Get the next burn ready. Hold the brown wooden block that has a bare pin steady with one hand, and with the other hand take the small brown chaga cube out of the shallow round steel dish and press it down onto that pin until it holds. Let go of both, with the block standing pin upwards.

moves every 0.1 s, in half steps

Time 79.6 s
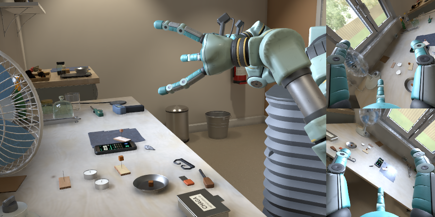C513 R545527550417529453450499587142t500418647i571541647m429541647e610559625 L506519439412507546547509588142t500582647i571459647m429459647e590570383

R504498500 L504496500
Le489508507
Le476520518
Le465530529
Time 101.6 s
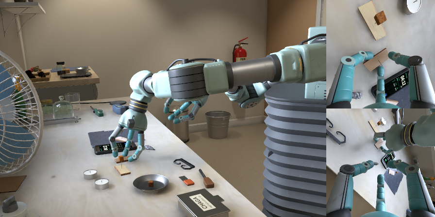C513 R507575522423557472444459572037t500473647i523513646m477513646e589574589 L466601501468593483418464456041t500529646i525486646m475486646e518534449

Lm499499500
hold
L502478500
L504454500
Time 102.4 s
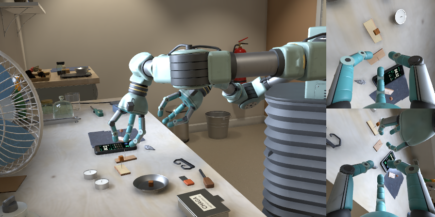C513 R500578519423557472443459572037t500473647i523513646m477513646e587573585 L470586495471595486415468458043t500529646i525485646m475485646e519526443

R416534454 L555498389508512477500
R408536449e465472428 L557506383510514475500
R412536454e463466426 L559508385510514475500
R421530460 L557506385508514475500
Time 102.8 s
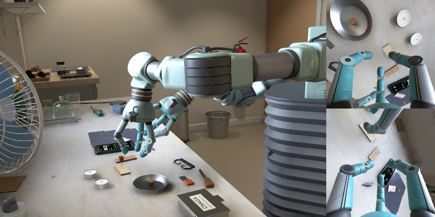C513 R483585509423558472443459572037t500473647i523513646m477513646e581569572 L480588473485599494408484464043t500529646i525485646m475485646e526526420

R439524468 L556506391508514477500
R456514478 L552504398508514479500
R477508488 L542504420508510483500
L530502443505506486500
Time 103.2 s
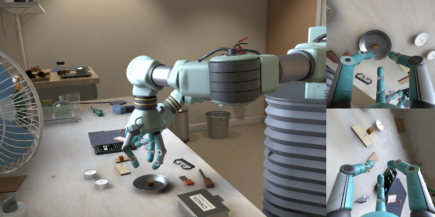C513 R475589505423557472443459572037t500473647i523513646m477513646e577565563 L489590455498600500404498471043t500529646i525485646m475485646e536526404

L517500469503504492500
L509498487
hold
hold
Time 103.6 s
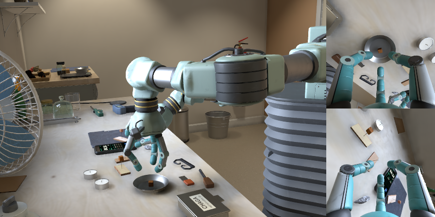C513 R475589506423557472444459572037t500473647i523513646m477513646e577565563 L490590452500600501404500473043t500529646i525485646m475485646e539527401

L502496500
Ri495497500m498501500
Ri487493498
Ri482489491
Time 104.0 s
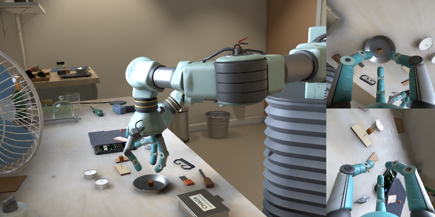C513 R475589505423557472444459572032t500473647i515509645m476514646e577565563 L490590452500600501404500473043t500529646i525485646m475485646e539526401

Ri482489490
Ri483490488
Ri484491486
Ri485492485
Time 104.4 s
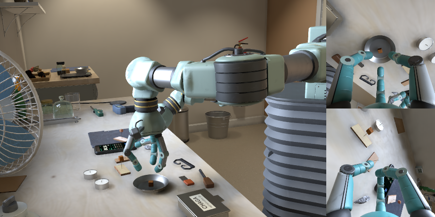C513 R475589505423557472444459572026t500473647i493496630m475514646e577565563 L490590452500600501404500473043t500529646i525485646m475485646e539526401

Ri487493484
Ri490494485
Ri494496488
Ri497498490
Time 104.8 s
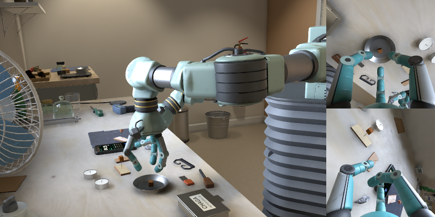C513 R475589506423557472444459572035t500473647i482489612m475514646e577565563 L490590452500600501404500473043t500529646i525485646m475485646e539526401

Ri499499492
Ri500500492
Ri500500492
R502498500i500500495 Lt500498500i499501500m502501500
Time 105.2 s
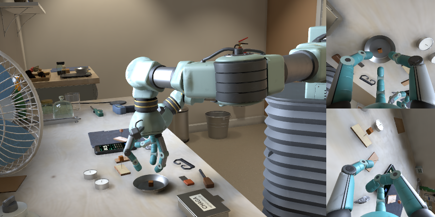C513 R475589506423557472444459572035t500473647i481489602m475514646e577565563 L490590452500600501404500473043t500529646i525485646m475485646e539526401

R496510496i500500495 L504510498t500496500i497502500m504502500
R491528491i501501495 L504524496498500500500
R489540491i501501495 L505532494t500496500i497502500m504502500
R491540493 L502528496t500496500i497502500m503502500
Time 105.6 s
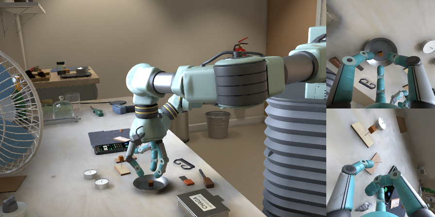C513 R472594504423557472444459572035t500473647i482490596m475514646e577565560 L490594452500600500404500473033t500524646i522487646m479488646e539528401

R496532496 L502522498t500499499m502502499
R500524500 L504518500t500493497i490506496m510506496
R504516502 L504516502t500499500i499500500m501501500
R504510500 L504512502t500494499i492504497m508504497
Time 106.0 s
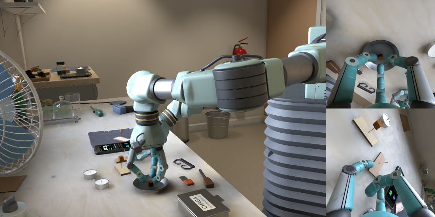C513 R472599504423557472444459572035t500473647i482490595m475514646e578566557 L490599452500600500404500473022t500520645i517490645m484491645e539529401

R504506500 L502510500t500503502i503498502m496497502
L502510500
Rm499499501 L502508500
L502508502
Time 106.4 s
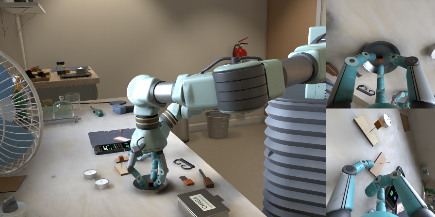C513 R472600504423557472444459572034t500474646i482490595m476515646e578567557 L490601451500600500404500473028t500522646i519489646m481489646e539530401

Rm498498501 L502504500
Rm497497501
Rm496497501
Rm495497501 L502500500
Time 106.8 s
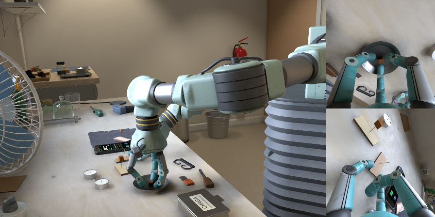C513 R472600504423557472444459572033t500474646i482490595m477514647e578567557 L490601451500600500404500473028t500522646i519489646m481489646e539530401

hold
R504500500500500498500m505497500 Lm499500501
Rm506495500
Li501500501
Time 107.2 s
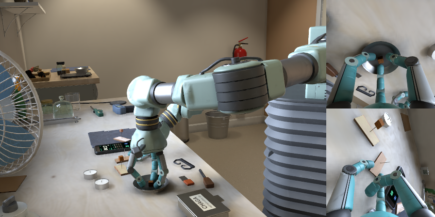C513 R472600504423557472443459571030t500474646i482490595m480512647e578566557 L490601452500600500404500473028t500522646i519489646m481489646e539530401

Rm504497500 Lm498500501
hold
Rm503497500
hold
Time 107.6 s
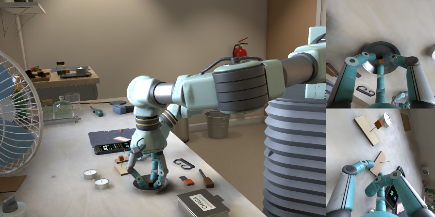C513 R472600504423558472443459572029t500474646i482490595m481511648e578566557 L490601451500600500404500473028t500522646i519489647m481489647e539530401

hold
Rm502497500 Li502499500
Rt500499501
Rm502496500 Lm497500501
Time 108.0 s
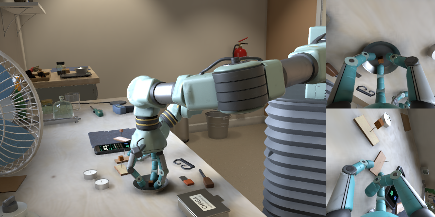C513 R472600504423558472443459572029t500474646i482490595m482511649e578566557 L490601451500600500404500473029t500522646i520489646m481489647e538530402

Rt500498501m502496500
Rm502496500
hold
Rm501496500 Lt500498500i499501500m500501500
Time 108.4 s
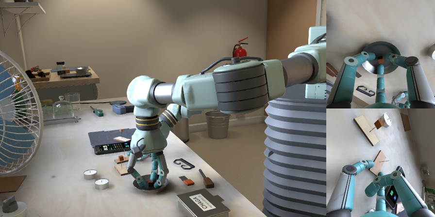C513 R472600504423557472443459572029t500474647i482490595m482511650e578566557 L490601451500600500404500473029t500522646i520488646m481489647e539530401

Lt500495500i496502500m504503500
Rm501496500
Lt500495500i496502500m504502500
Rm500496500 Lt500496500i496502500m504502500
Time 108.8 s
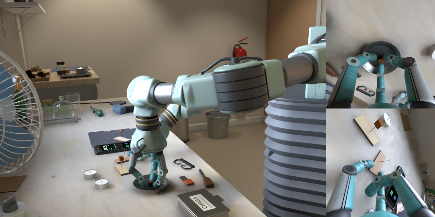C513 R472600504423557472443459572029t500473647i482490595m482511651e578566557 L490601452500600500404500473019t500517646i516491646m485491646e539530402

Lt500496500i496502500m504502500
Rm500495501 Lt500496500i496502500m504502500
Lt500496500i496502500m504502500
Rm499495500 Lt500499500i499501500m501500500
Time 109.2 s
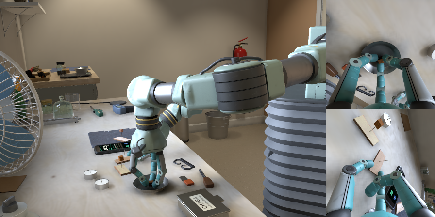C513 R472600504423557472443459572029t500473647i482490595m483510652e578566557 L490601451500600500404500473012t500513647i513492647m488493647e538530402

Lt500497498i495503497m505503497
Lt500494496i491505495m509505495
Rm498495500 Lt500492496i489506494m511506494
Rt501499500
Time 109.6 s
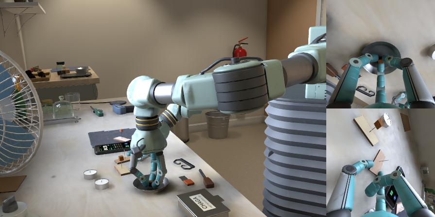C513 R472600504423557472443459571029t500473647i482490595m483510652e578566557 L490601451500600500404500473010t500512646i512493646m489494646e538531402

Lm510505495
Rm497495500
Rt501500501
Rt501500501m497495500
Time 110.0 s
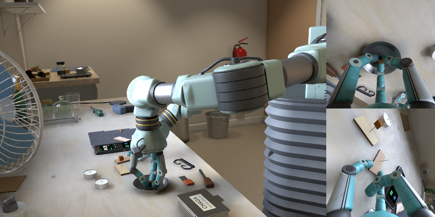C513 R472600504423557472443459571029t500472647i482490595m482510652e578566557 L490601451500600500404500473010t500512646i512493646m489494646e538531402

Rt501500501
Rt501500500m497494500
Rt501499500
Rt501499500
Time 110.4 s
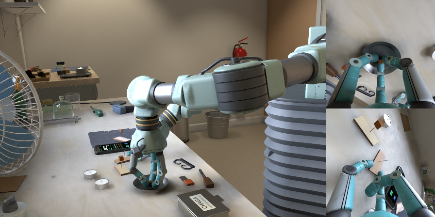C513 R472600504423557472443459571030t500472647i482490595m482510652e578566557 L490601451500600500404500473010t500512646i512493646m489494646e538531402

Rt501500500 L502490500
Rt501500500 L502478500
Rt501500500m496494499 L502460502
Rt501500500 L502448504
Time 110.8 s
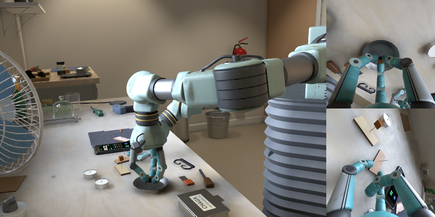C513 R472600504423557472443459571030t500472647i482490595m482510652e578566557 L490597452500600500404500473010t500512646i512493646m489494646e539530401

Rt501500501m496493500 L489444527
Rt501500501 L475448556
Rt501500500m497493500 L462458585t500494497i490506494m511503494
Rt501500500 L453468598
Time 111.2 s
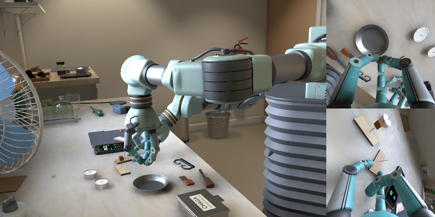C513 R472599504423557472443459571030t500472648i482490595m482509652e578566557 L485589462500600500404500473007t500509644i513495645m489495646e533527408

Rt501500500 L450476606500498502500t500497498i489504494m512502494
Rt501501500 L450480608i488502495
Rt501501500 L450486608
Rt501501500 L450492606500498500500t500498499
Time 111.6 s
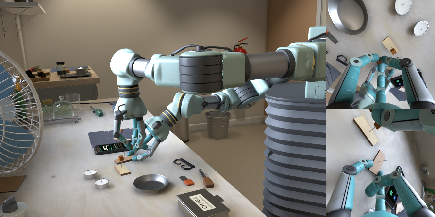C513 R472599504423557472443459571030t500472648i482490595m482509652e578566557 L475586482500600500404500472007t500509644i513495646m489495646e523526427

Rt501501500m498493499 L454498600
Rt501501500 L459502591i487502494
Rt501501500 L467504571
Rt501501500 L477502550i487501494
